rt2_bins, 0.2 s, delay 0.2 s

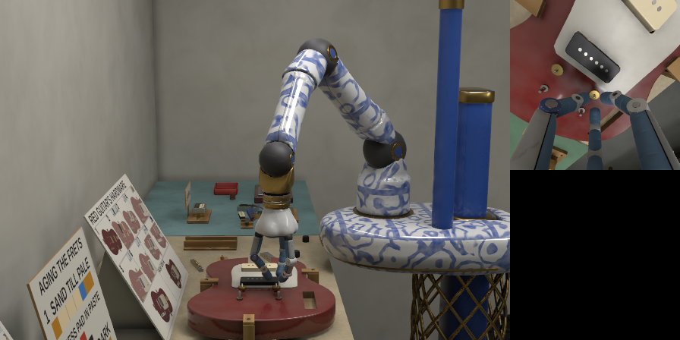R 352 378 91, 0 0 -100, -99 -14 0, 19, tips 0 -18 147, 15 9 147, -16 9 147. Base. Camera 387 1869 600, 1 -98 -19, -100 -1 -1

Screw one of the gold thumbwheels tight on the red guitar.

0 129 128 125 128 128 195 222 128 128 128 128 128 128 128 128 128 128 128 128
